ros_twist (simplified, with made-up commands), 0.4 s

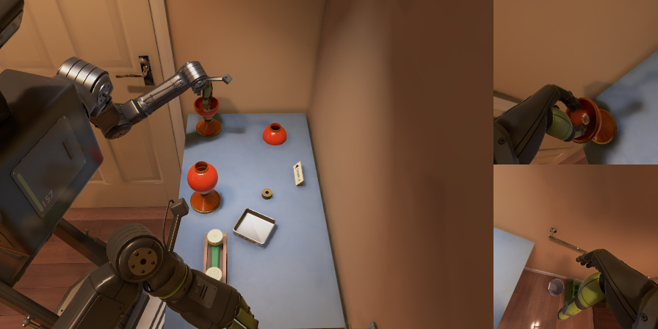R 499 -155 388, 0 0 -100, 100 0 0, 96, tips 15 -12 123, 21 106 124, 4 106 125, -13 107 122, -28 104 102. L 156 655 141, -1 1 -100, 24 -97 -1, 30, tips 15 -24 125, 24 -68 126, 7 -70 126, -10 -40 66, -21 -39 59. Base. Camera 609 -373 1054, -18 63 -75, 96 29 1

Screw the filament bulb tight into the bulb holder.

right_twist: {linear: {x: -0.002, y: -0.001, z: 0.001}, angular: {x: 0.00, y: 0.00, z: 0.00}}
right_gripper: {position: 0.096}
right_thumb: {thumb_x: 0.000, thumb_y: 0.000, thumb_z: 0.000}
right_index: {index_x: 0.000, index_y: 0.000, index_z: 0.000}
right_middle: {middle_x: 0.000, middle_y: 0.000, middle_z: 0.000}
right_ring: {ring_x: 0.000, ring_y: 0.000, ring_z: 0.000}
right_little: {little_x: 0.000, little_y: 0.000, little_z: 0.000}
left_twist: {linear: {x: 0.000, y: -0.003, z: -0.005}, angular: {x: -0.03, y: 0.01, z: -1.74}}
left_gripper: {position: 0.014}
left_thumb: {thumb_x: 0.001, thumb_y: -0.027, thumb_z: -0.007}
left_index: {index_x: -0.001, index_y: 0.021, index_z: -0.005}
left_middle: {middle_x: 0.000, middle_y: 0.018, middle_z: -0.006}
left_ring: {ring_x: 0.000, ring_y: 0.000, ring_z: -0.010}
left_little: {little_x: 0.004, little_y: 0.000, little_z: -0.007}
cmd_vel: {linear: {x: 0.000, y: 0.000}, angular: {z: 0.000}}
